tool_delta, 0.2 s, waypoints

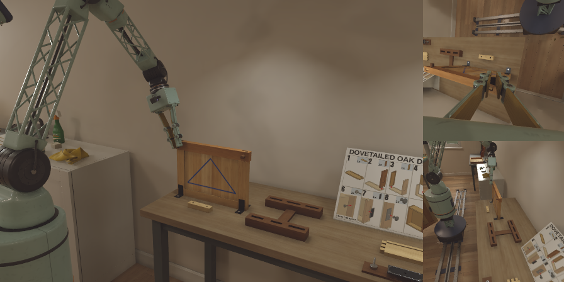R -158 417 1538, 30 91 -29, -78 41 47, 14. Base. Camera 673, 0 26 97, 100 0 0

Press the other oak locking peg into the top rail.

R502500500499500500540 B500500500
